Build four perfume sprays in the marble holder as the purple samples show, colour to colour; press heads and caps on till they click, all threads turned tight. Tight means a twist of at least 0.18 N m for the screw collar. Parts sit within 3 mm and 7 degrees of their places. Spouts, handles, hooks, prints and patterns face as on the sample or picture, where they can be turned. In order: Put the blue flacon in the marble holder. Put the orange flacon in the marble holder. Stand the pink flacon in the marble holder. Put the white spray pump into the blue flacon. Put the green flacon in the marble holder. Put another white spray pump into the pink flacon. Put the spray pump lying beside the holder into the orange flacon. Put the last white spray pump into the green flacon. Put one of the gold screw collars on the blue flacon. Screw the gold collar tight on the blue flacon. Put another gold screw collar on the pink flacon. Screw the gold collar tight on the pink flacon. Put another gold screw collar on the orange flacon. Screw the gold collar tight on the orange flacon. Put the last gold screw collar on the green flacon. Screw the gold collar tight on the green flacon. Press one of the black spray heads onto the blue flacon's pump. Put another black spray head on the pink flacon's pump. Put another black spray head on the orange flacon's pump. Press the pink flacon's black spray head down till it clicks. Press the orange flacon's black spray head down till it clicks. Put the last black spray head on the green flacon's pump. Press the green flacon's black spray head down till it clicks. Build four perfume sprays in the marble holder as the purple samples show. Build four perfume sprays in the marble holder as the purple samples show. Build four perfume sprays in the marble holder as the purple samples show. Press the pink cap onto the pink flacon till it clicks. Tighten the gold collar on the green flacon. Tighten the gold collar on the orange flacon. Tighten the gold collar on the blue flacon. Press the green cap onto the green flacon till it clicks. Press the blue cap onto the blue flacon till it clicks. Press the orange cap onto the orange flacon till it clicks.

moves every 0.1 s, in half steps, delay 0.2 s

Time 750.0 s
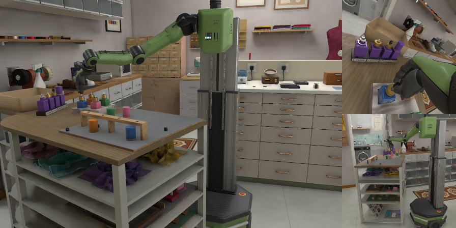C514 R372562657494600503437494578005t515539624i525559625m505558624r490535564e449515684

R502506501
R502508501
R502506501
hold
hold
hold
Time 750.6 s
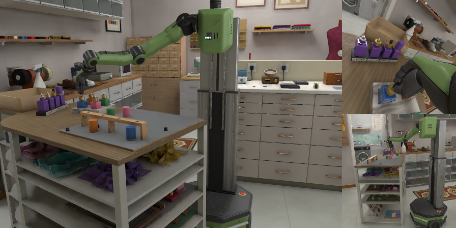C514 R372563657494600502437494578005t515539624i525559625m505558624r490535564e449516684

R502506501
R502510501
R502512501
R500514503
R500516503
R500518503
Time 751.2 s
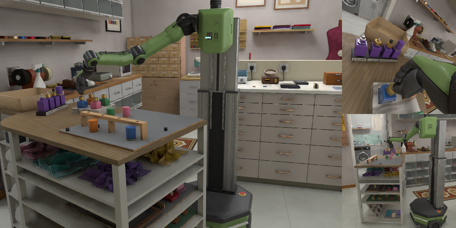C514 R372564658494600502437494578005t515539624i525559625m505558624r490535564e449516684

hold
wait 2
R500516503
R502520504
R502522504
R504524505
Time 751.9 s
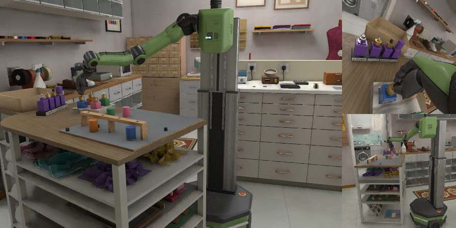C514 R372564658493600502437494578005t515539624i525559625m505558624r490535564e449516684

R502522504
R504524505
R504526505
R503528507r500498503
hold
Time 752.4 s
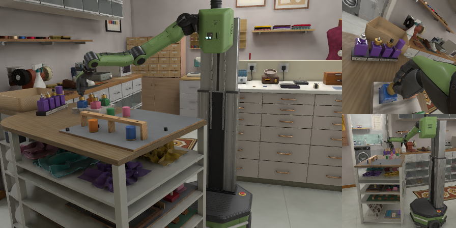C514 R372565658493600502437494578005t516539623i525559625m505558624r490535564e449516684

R504528505
Ri497491497
hold
hold
hold
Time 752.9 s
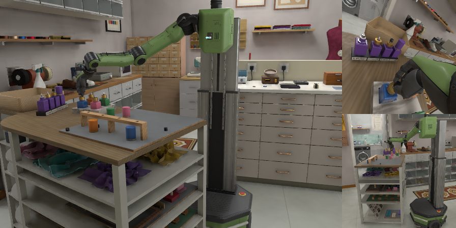C514 R372565658493600502437494578004t516540623i526560625m505557624r491533567e449517684

hold
hold
R499506502
R496500499
R494496498
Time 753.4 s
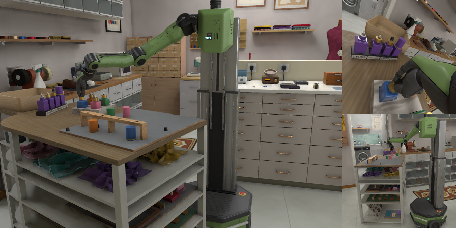C514 R373567658493600502437494578000t515543622i526563626m505551621r491533567e450517684

R495490497498500499500
R498486496
R500484497
R501488498
hold
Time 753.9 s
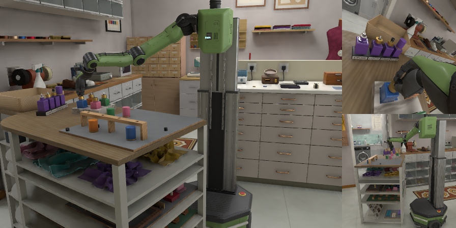C514 R371566657494600502437495578000t515544622i526564626m505551621r491533567e449516683

hold
hold
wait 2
R503498500
hold
hold
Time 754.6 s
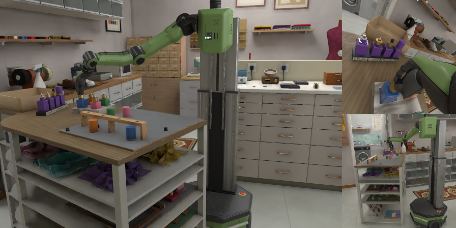C514 R371564657494600502437495578000t515544622i526564626m505551621r491533567e449516683

hold
Rt501509496i498493498m500498499
Rt500499500i500499500m500499500
Rt500499500i500501500m500502500
Rt500498500i500502500m500503500
Rt500497500i499503499m500505500
Rt500489501i499506499m500511502r500502500
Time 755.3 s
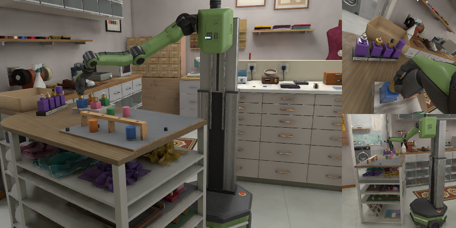C514 R372565657494600502437495578002t515542622i526566627m505552621r491533567e449516683

Rt500487502i498505499m501514504r500504500
R500498500t500489501i498502499m501515504r500504500
Rt500494501i499498500m501510503r500504500
Rt500497500i500496500m501502501
Ri500497500m500498500
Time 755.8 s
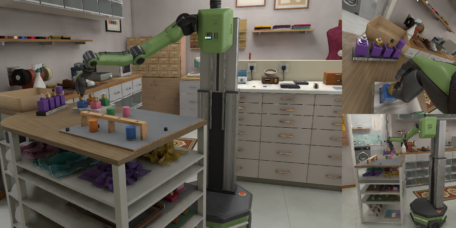C514 R372564657494600502437495578027t515528624i524572625m506569625r490537567e449516683

Rr500501500
Rm500498500
Rm500499500
hold
Rt500499501
R503498500
R507490490502494497500
R514480480503488495500
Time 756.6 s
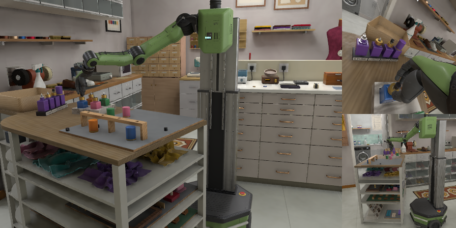C514 R372564657494600502437495578028t515526624i524568625m506568625r490540567e449516683

R525474468506480492500
R532476461509472491500
R538484456510468490500
R541494458509466487500
R541500458509466487500
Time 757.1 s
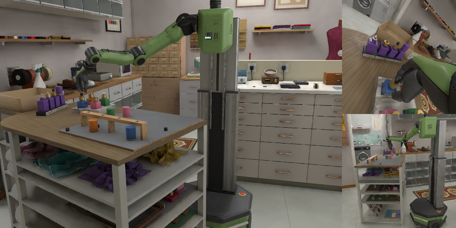C514 R377559650499600506425495566028t515525625i524568625m506568625r490540567e449517683

R543502459508466489500
R545504460508466489500
R544504465510466490500
R542504468510470490500
R539504471507472490500
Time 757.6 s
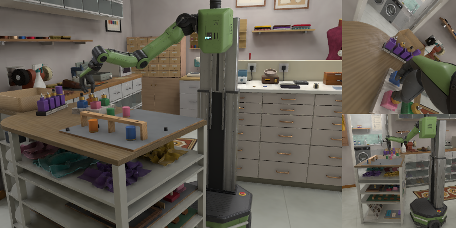C514 R388559641506599515409500541028t515525625i524568625m506568625r490540567e453521682

R534502475506476492500
R528502481505480493500
R517500490
R505500496501496498500
hold
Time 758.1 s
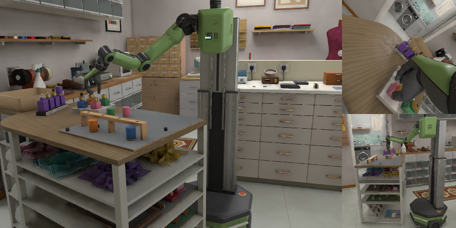C514 R397560635509597523402504520028t515525625i524568625m506568625r490540567e456525681

hold
hold
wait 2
R500502500
hold
hold
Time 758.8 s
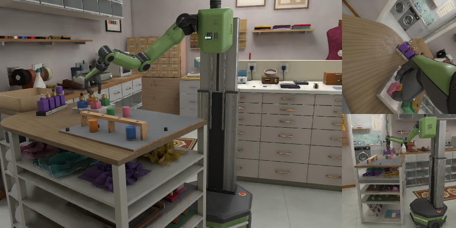C514 R397560635509597523402504520028t515525625i524568625m506568625r490540567e456525681

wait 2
Rt515507500i501511501m500505501r500500501
Rt540525491i502536498m500525504r499499515
Rt549543476i502555486m500557496r496526547
Rt533555461i501557472m498568482r493577546
Rt500555458m498554473r493597514
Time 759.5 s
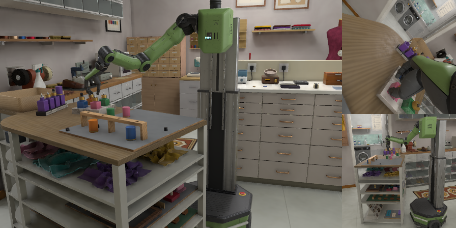C514 R397560635509597523402505520032t535534624i525584627m506578628r490539571e456525681

Rt489535473i500515487r496571485
Rt488518486i500506495
Rt494505497i500503497m500503497r500510491
Rt497501501i500502498r500506494 B500500501
Rt498500501 B500500510
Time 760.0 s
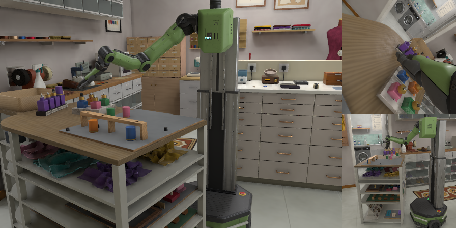C514 R397560635509597523402505520030t559602575i526642599m505652603r482639604e456525681

Rt501500500 B500500527
R502498497t500500499 B500500546
B500500560
R503500495t497501500 B500500566
Rt494502500 B500500565
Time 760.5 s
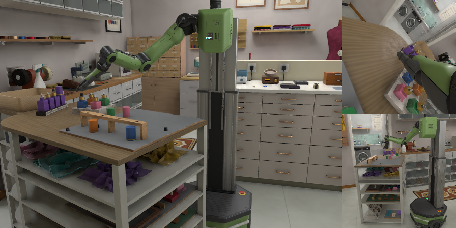C514 R401560624508597523401505513030t557603574i526644597m505653602r482645598e458525674

R502500501t498501500 B500500556
Rt502499500 B500500542
Rt503499500 B500500523
R499500502
R496500502
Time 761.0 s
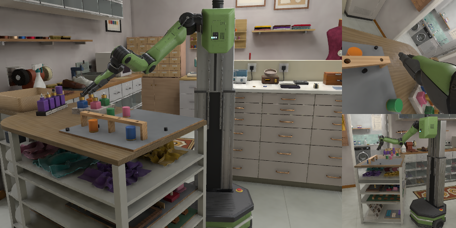C514 R421560591503597525400505492029t554604574i526644597m505653602r482645598e465525652

hold
hold
hold
R503500500
R509504497503494500500
